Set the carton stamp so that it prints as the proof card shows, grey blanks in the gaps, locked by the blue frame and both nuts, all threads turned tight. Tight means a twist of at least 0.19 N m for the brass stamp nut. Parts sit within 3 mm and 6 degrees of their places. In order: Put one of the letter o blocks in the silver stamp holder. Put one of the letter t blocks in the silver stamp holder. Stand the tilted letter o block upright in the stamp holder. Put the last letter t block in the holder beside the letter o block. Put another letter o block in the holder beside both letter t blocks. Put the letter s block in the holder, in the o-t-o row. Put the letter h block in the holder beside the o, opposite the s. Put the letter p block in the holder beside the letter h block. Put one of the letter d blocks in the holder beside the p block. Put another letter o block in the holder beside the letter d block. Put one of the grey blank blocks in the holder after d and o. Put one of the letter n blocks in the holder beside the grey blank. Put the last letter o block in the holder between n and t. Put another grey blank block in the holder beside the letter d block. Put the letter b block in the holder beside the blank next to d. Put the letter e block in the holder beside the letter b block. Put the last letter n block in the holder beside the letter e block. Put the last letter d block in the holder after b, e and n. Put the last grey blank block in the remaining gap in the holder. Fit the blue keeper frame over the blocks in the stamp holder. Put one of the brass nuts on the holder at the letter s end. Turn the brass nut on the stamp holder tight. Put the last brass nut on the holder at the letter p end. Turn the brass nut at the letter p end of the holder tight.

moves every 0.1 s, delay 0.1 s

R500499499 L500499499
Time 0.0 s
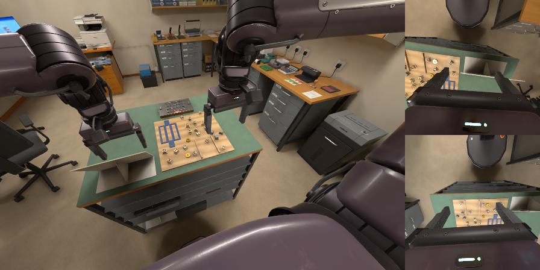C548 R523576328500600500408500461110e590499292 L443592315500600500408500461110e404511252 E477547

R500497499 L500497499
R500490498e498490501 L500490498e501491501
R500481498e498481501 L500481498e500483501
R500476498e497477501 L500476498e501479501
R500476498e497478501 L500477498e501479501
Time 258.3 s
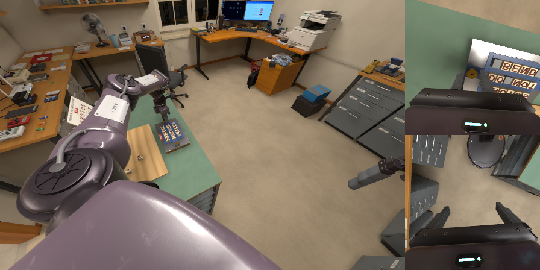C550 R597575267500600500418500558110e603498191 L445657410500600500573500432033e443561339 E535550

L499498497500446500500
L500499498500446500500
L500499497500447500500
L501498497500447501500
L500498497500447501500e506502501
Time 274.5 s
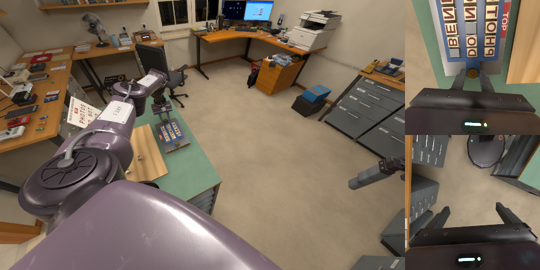C550 R597575267500600500418500558110e603498191 L445657410500600500410500456033e447566339 E535550

L500498496500482500500
L500498496500492500500
hold
hold
hold
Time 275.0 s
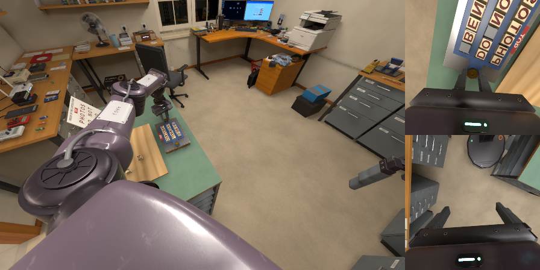C550 R597575267500600500418500558110e603498191 L445657410500600499428500430025e446565339 E535550

hold
L501498497501509500500
L501498497501523500500
L501499497500537500500
L501499497500547500500
L501499497500551500500
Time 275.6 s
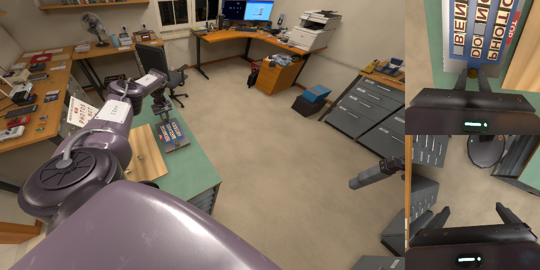C550 R597575267500600500418500558110e603498191 L445657410500600500406500465025e445564339 E535550

L501499497500553500500
L501499497500554500500
L501499497500553500500
L501499497500553500500
L501499497500553500500
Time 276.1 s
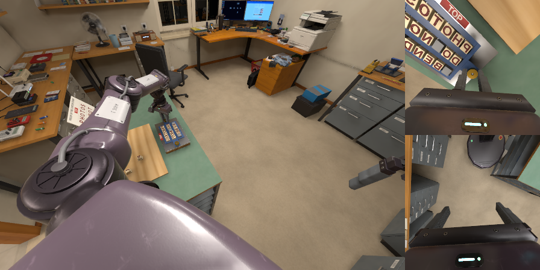C550 R597575267500600500418500558110e603498191 L445657410500600500415500552025e444561339 E535550

L501499497500554500500
L501499497500554500500e504500501
L501499497500553500500e505503501
L501499497500553500500e505504501
L501499497500553500500e505503501
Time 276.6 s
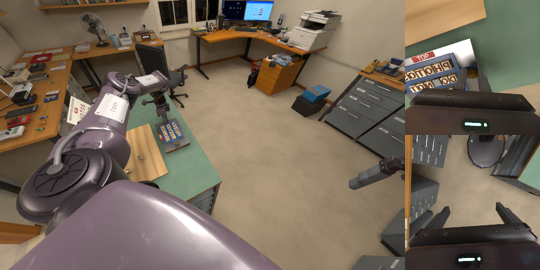C550 R597575267500600500418500558110e603498191 L445657410500600500499500600025e443559339 E535550

L501499497500553500500e505503501
L501499497500554500500e505503500
L501499497500554500500e504502501
L501499497500553500500e505503501
L501499497500553500500e505504500
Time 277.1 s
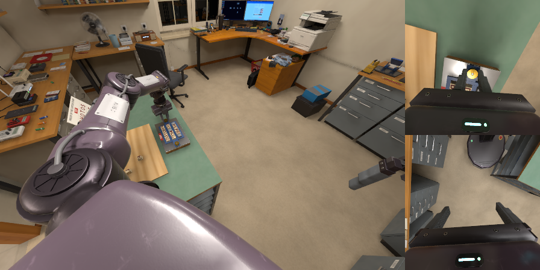C550 R597575267500600500418500558110e603498191 L445657410500600500590500544025e443559339 E535550

L501499497500553500500e505503501
L501499497500554500500e504503500
L501499497500554500500e505502501
L501499497500553500500e505502501
L501499497500552500500e505502501
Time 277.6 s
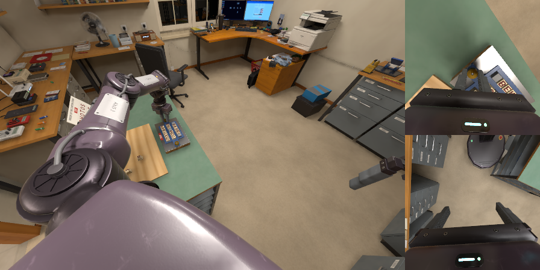C551 R597574267500600500418500558110e603498191 L445657410500600500590500456025e443559339 E535550

L501499497500550500500e505503501
L501499497500543500500
L501499497500532500500
L501499497500518500500
L501499497500507500500
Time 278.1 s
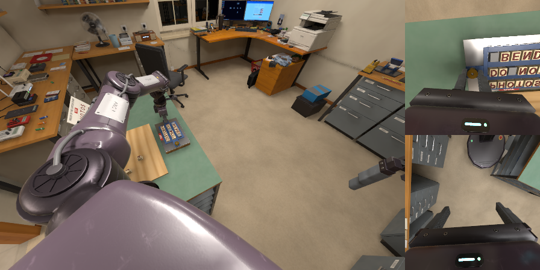C550 R597575267500600500418500558110e603498191 L445657410500600500527500404025e443558339 E535550

hold
hold
L501499497500500500510
L501499497500500500508
hold
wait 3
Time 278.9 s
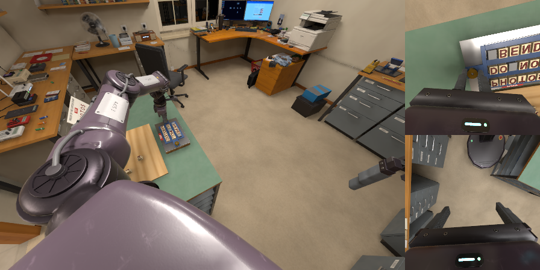C550 R597575267500600500418500558110e603498191 L445657410500600500520500402025e443558339 E535550

hold
hold
L500498498500496500500
L499498498500484500500
L499499498501470500500
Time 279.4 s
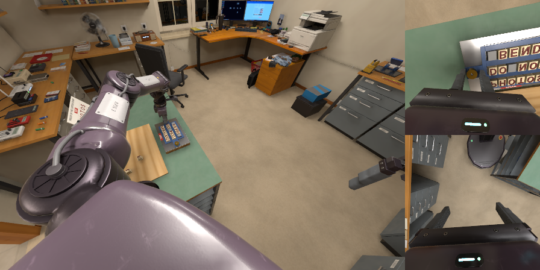C550 R597575267500600500418500558110e603498191 L445657410500600500526500403033e443558339 E535550

L500499498501458500500
L500498497500450500500
L501498497500447500500
L501499498500447500500
L500499498500447500500
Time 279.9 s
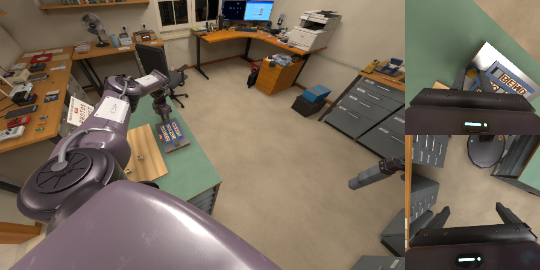C550 R597575267500600500418500558110e603498191 L445657410500600500594500466033e444562339 E535550

L500498497500447500500
L500498497500447500500
L500499497500447500500
L501499497500447500500e506502500
L501498496500447500500
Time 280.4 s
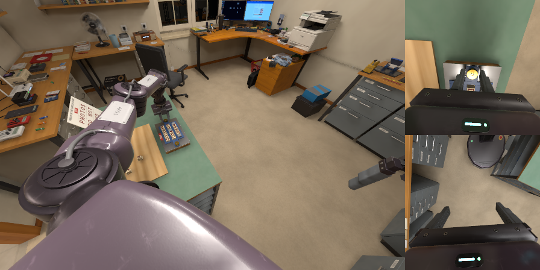C550 R597575267500600500418500558110e603498191 L445657410500600500584500554033e447566339 E535550

L500497496500447500500e501500500
L499499496500446500500e502501500
L500498497500446500500e503500499
L500498497500447500500
L501498497500447500500e505502501
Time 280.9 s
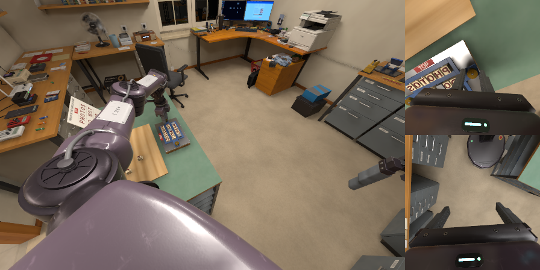C550 R597575267500600500418500558110e603498191 L445657410500600500489500599033e447566339 E535550

L501499496500446500500
L500498497500447500500e503500500
L500499496500447500500
L501498496500446500500e504501501
L500499496500447500500e504501501
